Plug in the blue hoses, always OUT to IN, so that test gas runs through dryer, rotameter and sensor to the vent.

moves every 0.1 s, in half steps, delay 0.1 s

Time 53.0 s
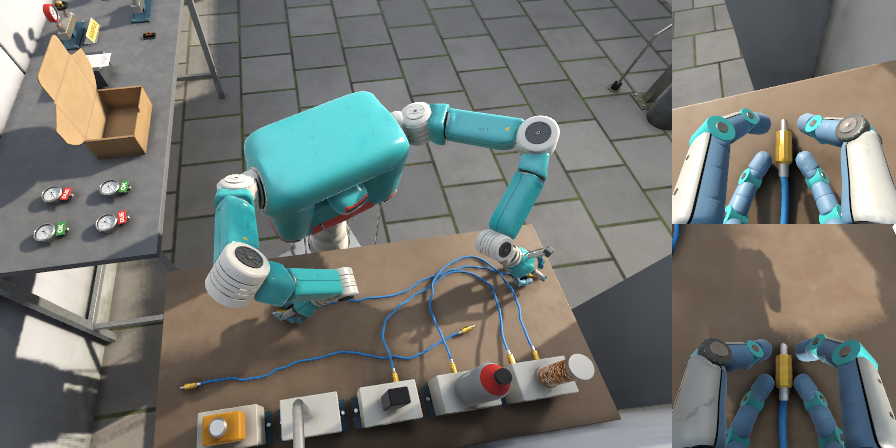C560 R464753327425566490537553576031t500477622i521500622m500521622r479500622e455667318 L640755354575566491537447424036t500524623i524500623m500475623r476500623e628685417

hold
hold
Ri501500500m500503501r497500501
Rt500505500i496500500m500497501r502500501 L498498501t500495500i496500500m500503501r503500501
R499496503t500506499i495500500m500496500r504500500 Li495500500m500504501r504500501
Rm500496500r504500500 L500496500t500494500i495500500m500504500r504500500
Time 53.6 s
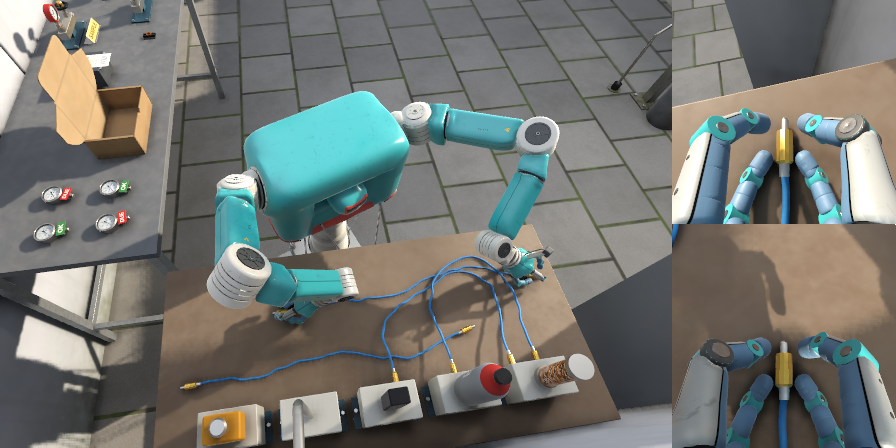C560 R464754327425566490537553576029t500479623i522500623m500521623r478500623e455667318 L640755354575566491537447424030t500522623i522500623m500478623r478500623e628685417

Rt500505500i495500500m500495500r505500500 Lt500494500i495500500m500506500r506500500
R500498500t500504500i495500500m500495500r505500500 L499496503t500495500i495500500m500506500r506500500
R500500500t500504500i495500500m500495500 L499498503t500494500i495500500m500506500
Rt500505500i495500500m500500499r500500499 L498500501t500494500i494500500m500501500r500500499
R499500503i495500500m500501499r499500499 L500500500t500494500i494500500m500500499r500500499
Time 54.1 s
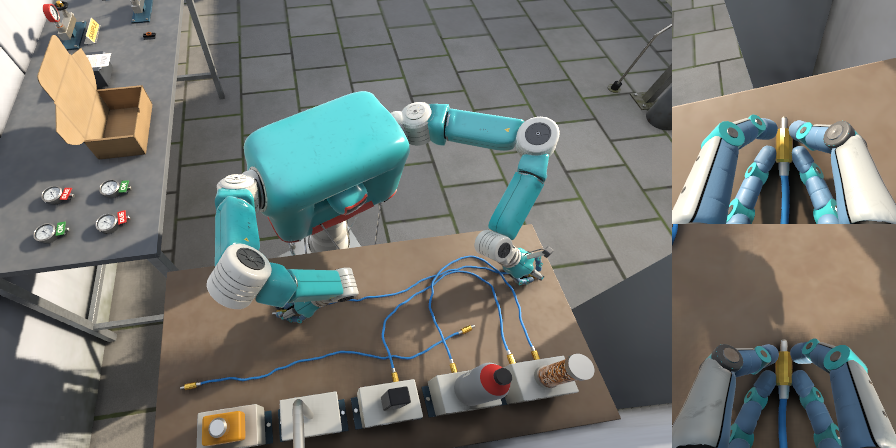C560 R464754327425566490537553576018t500486623i515500623m500517624r482500624e455667317 L640755354575566491537447424017t500513623i515500623m500483624r482500624e628685417

R499502503t500504501i495500500r499500500 L500500500t500494500i494500500
Rt500505500i495500500 Lt500494500i494500500
Rt500505500i494500500 L499500503t500494500i494500500
Rt500506499i494500499 Lt500495500i494500500
R498500501t500505499i494500499r499500500 Lt500498499i496500498m500502499r502500499
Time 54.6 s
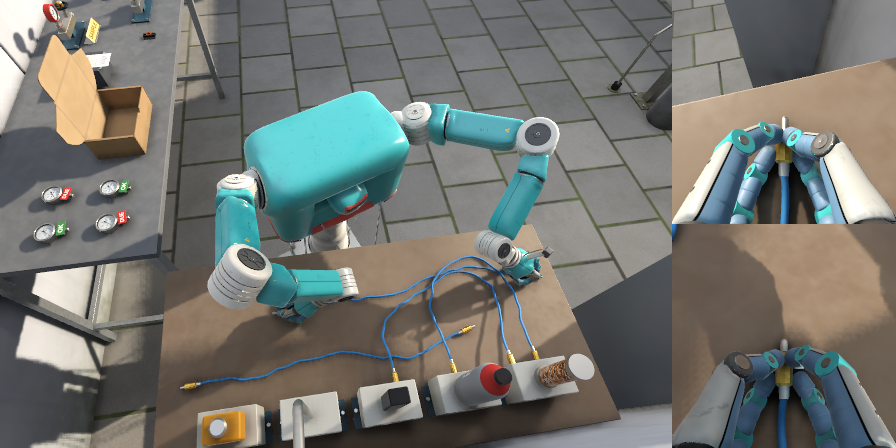C560 R464754327425566490537553576013t500492623i509500624m500519623r482500623e456668317 L640755354575566491537447424010t500506624i509500625m500482623r482500623e628685417

Rt500503500i496500499r501500500 Lt500493495i489500493m500511495r511500495
Rt500503498i494500497m500495498r505500498 Lt500487491i480500486m500520490r519500490
Rt500508494i486500491m500487494r513500494 Lt500483488i476500482m500525486r524500486
Rt500514490i478500484m500479489r521500488
Ri480500486m500481490r519500490 Lt500490493i484500489m500516491r516500492
